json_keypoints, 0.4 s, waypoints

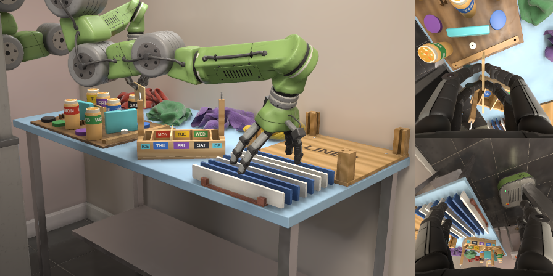R 289 -607 156, 11 33 -94, -95 31 0, 126, tips 18 -74 147, 18 74 147, -18 74 147, -18 -74 147. L 534 168 196, 0 1 -100, 91 -41 -1, 0, tips 18 6 147, 18 -9 146, -18 -8 146, -18 7 146. Base. Camera -622 -1323 532, 68 68 -27, 70 -71 0
{"right": {"points": [276.4, -646.9, 268.8, 358.6, -629.8, 156.2, 219.8, -584.4, 156.4], "thumb": [18.4, -73.8, 146.7], "index": [18.4, 73.7, 146.7], "middle": [-18.4, 73.7, 146.7], "ring": [-18.4, -73.7, 146.7]}, "left": {"points": [534.9, 167.1, 315.7, 543.5, 163.9, 195.6, 525.3, 172.1, 195.7], "thumb": [18.5, 6.1, 146.6], "index": [18.4, -8.6, 146.2], "middle": [-18.4, -7.9, 146.1], "ring": [-18.4, 6.9, 145.7]}, "base": [0.0, 0.0, 0.000]}

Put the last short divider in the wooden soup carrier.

{"right": {"points": [276.2, -646.9, 268.8, 358.5, -629.8, 156.2, 219.6, -584.4, 156.4], "middle": [-18.4, 73.6, 146.7]}, "left": {"points": [557.6, 20.7, 284.7, 565.7, 15.0, 164.7, 549.6, 26.9, 164.7], "thumb": [18.4, -12.2, 137.0], "index": [18.4, 17.1, 132.4], "middle": [-18.4, 17.1, 131.9], "ring": [-18.4, -16.4, 132.3]}}
